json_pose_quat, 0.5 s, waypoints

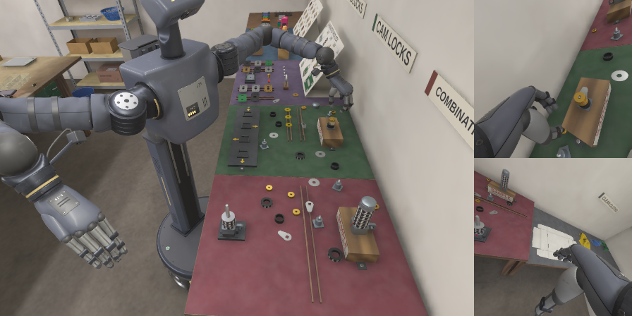R 330 -500 273, 0 0 -100, 100 9 0, 96, tips 15 -12 123, 21 106 124, 4 106 125, -13 107 122, -28 104 102. L 450 503 105, 0 -1 -100, -100 8 0, 31, tips 15 -24 124, 24 -70 125, 6 -70 125, -10 -40 66, -22 -39 60. Camera 759 -568 753, -48 58 -66, 79 60 -5
{"right": {"position": [0.330, -0.500, 0.273], "rotation": [0.001, 0.673, 0.740, 0.001], "gripper": 0.096, "thumb": [0.015, -0.012, 0.123], "index": [0.021, 0.106, 0.124], "middle": [0.004, 0.106, 0.125], "ring": [-0.013, 0.107, 0.122], "little": [-0.028, 0.104, 0.102]}, "left": {"position": [0.450, 0.503, 0.105], "rotation": [0.004, 0.677, -0.736, 0.002], "gripper": 0.031, "thumb": [0.015, -0.024, 0.124], "index": [0.024, -0.070, 0.125], "middle": [0.006, -0.070, 0.125], "ring": [-0.010, -0.040, 0.066], "little": [-0.022, -0.039, 0.060]}}

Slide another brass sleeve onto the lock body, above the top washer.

{"left": {"position": [0.453, 0.535, 0.040], "rotation": [0.000, 0.706, -0.709, 0.001], "ring": [-0.010, -0.041, 0.066], "little": [-0.021, -0.039, 0.059]}}
